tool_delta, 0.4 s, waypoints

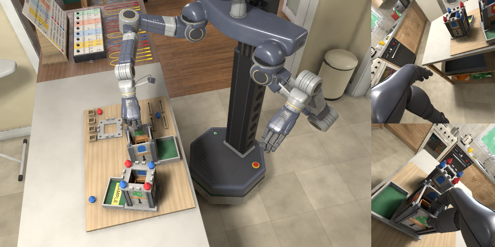R -242 1043 868, -2 100 -5, 19 -5 -98, 2, tips 15 39 125, 24 55 125, 6 56 126, -10 43 56, -22 42 50. L 287 940 715, 0 100 0, 74 0 67, 96, tips 15 12 123, 21 -106 124, 4 -106 125, -13 -107 122, -28 -104 102. Base. Camera 1219, -3 77 64, 100 3 0

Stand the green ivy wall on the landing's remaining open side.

R500500510500500500500t500499500i500501500m500501500r500500500l500500501 L500500500 B500500500
